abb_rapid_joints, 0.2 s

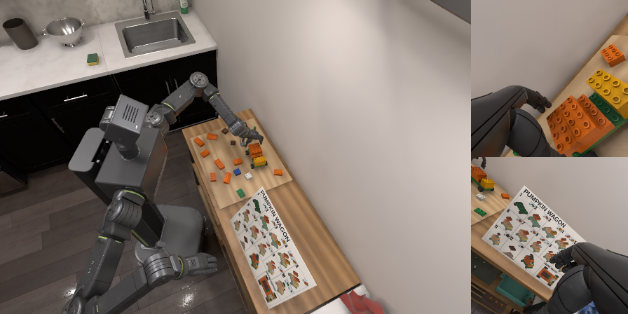R joints 122 100 -90 131 -78 80 -170, 360 -339 1152, 0 0 -100, 91 42 0, 81, tips 13 -10 103, 18 89 104, 3 90 105, -11 90 102, -24 88 86. L joints 97 68 -118 111 43 -62 83, 521 358 922, -1 6 -100, -92 -39 -2, 77, tips 12 6 104, 20 -84 105, 5 -85 105, -9 -34 51, -18 -34 45. Torso joints 742. Base. Camera 480 -497 2068, -4 55 -83, 99 10 2
T_ROB_R: MoveAbsJ [122.3,99.7,-90.4,130.9,-78.5,80.3,-170.3], vmax, fine, tool0;
T_ROB_R: g_MoveTo 80.6;
T_ROB_R: Set_thumb [12.6,-10.4,103.3];
T_ROB_R: Set_index [17.7,89.0,104.3];
T_ROB_R: Set_middle [3.3,89.6,105.3];
T_ROB_R: Set_ring [-10.5,89.9,102.2];
T_ROB_R: Set_little [-23.7,87.8,85.8];
T_ROB_L: MoveAbsJ [96.9,68.4,-117.9,111.2,42.9,-61.7,83.2], vmax, fine, tool0;
T_ROB_L: g_MoveTo 77.4;
T_ROB_L: Set_thumb [12.5,5.6,104.2];
T_ROB_L: Set_index [19.7,-84.0,105.2];
T_ROB_L: Set_middle [5.0,-84.9,105.2];
T_ROB_L: Set_ring [-8.8,-34.1,51.1];
T_ROB_L: Set_little [-18.4,-33.8,45.4];
Set_torso [741.6];
Set_base [0.0,0.0,0.0];

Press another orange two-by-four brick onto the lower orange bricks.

T_ROB_R: MoveAbsJ [122.3,99.7,-90.4,131.0,-78.5,80.3,-170.3], vmax, fine, tool0;
T_ROB_R: Set_thumb [12.5,-10.3,103.3];
T_ROB_L: MoveAbsJ [98.8,79.9,-118.3,120.7,42.1,-57.3,71.8], vmax, fine, tool0;
T_ROB_L: g_MoveTo 76.1;
T_ROB_L: Set_thumb [12.7,5.5,104.2];
T_ROB_L: Set_index [19.7,-83.4,105.2];
T_ROB_L: Set_middle [5.0,-83.9,105.2];
T_ROB_L: Set_ring [-8.8,-34.1,53.1];
T_ROB_L: Set_little [-18.4,-33.8,47.4];
Set_base [0.0,-0.1,0.0];
